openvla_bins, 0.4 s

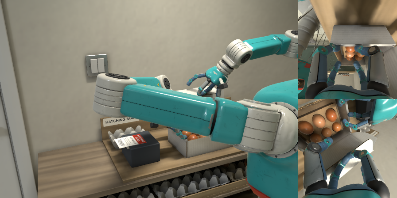R 199 -16 1033, -56 70 45, -57 -71 40, 105, tips 0 -53 123, 6 0 116, 0 65 123, -1 0 114. L 139 115 990, 51 73 46, -82 24 53, 51, tips 0 32 123, 32 0 123, 0 -33 123, -33 0 123. Camera 1387, -3 -95 -31

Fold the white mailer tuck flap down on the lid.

126 101 122 123 93 102 211 128 128 128 128 128 128 128 128 128 129 128 127 127 120 125 128 128 128 112 128 128 128 129 128 128 128 128 128 128 128 128
